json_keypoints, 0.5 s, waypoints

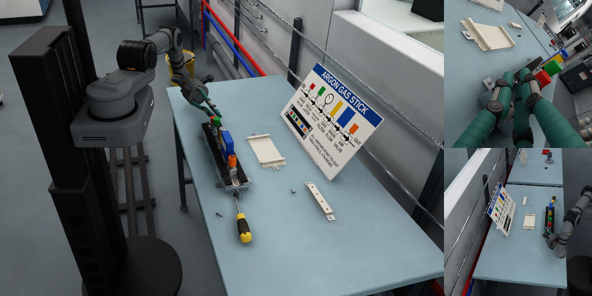R 373 288 75, 56 -81 -18, 10 -15 98, 13. Base. Camera 406 -991 846, -1 81 -59, 100 1 0
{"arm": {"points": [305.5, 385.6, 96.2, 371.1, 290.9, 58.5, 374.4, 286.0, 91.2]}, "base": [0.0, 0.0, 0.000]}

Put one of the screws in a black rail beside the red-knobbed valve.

{"arm": {"points": [305.8, 385.8, 92.3, 371.2, 290.7, 55.9, 374.3, 286.2, 85.8]}, "base": [0.0, 0.1, 0.000]}
